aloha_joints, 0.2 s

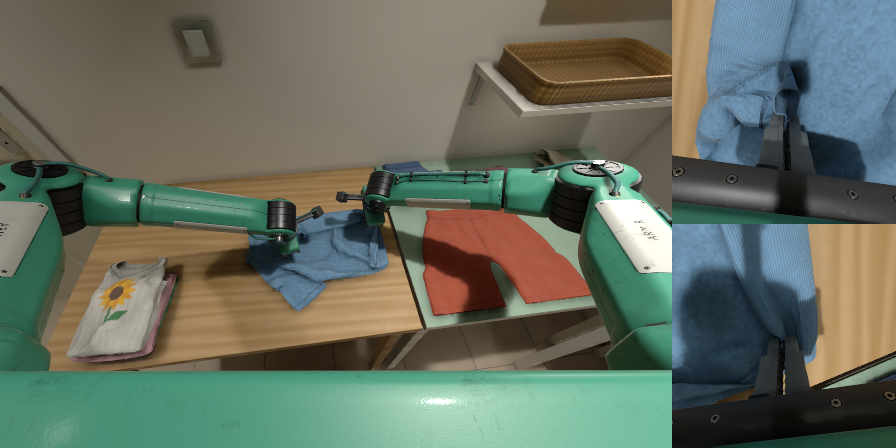R joints 75 26 -106 86 57 -57 -23, 659 -97 25, 34 6 -94, 93 11 34, 4. L joints 77 32 -112 103 -132 65 15, 572 133 23, 34 5 -94, -90 -29 -34, 3. Torso joints 671. Base. Head 0 53. Camera 130 0 693, 60 0 -80, 0 -100 0
[1.340, 0.553, -1.958, 1.799, -2.299, 1.141, 0.258, 0.03, 1.309, 0.454, -1.847, 1.508, 0.998, -0.993, -0.394, 0.03, 0.671, 0.000, 0.000, 0.000, -0.001, 0.921]

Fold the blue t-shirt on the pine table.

[1.339, 0.552, -1.958, 1.805, -2.301, 1.145, 0.263, 0.04, 1.310, 0.456, -1.847, 1.515, 1.001, -0.999, -0.392, 0.02, 0.671, 0.000, 0.000, 0.000, -0.003, 0.921]
